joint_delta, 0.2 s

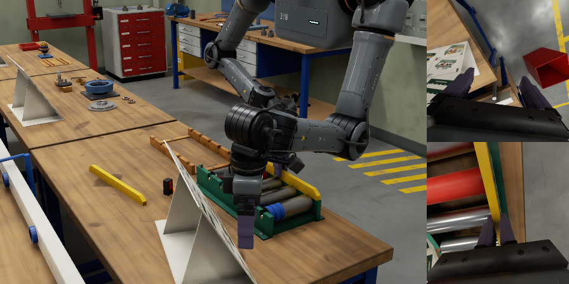R joints 11 43 -96 119 -28 -74 28, 46 -123 94, 0 0 -100, -100 -6 0, 14. L joints 15 4 19 98 -2 -114 -52, 481 393 279, 0 0 -100, 57 82 0, 94. Torso joints 725. Base. Camera 924 1123 789, -42 -83 -36, -89 46 -1

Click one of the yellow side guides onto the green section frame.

R502501498500502502500523 L500500500499500501500500
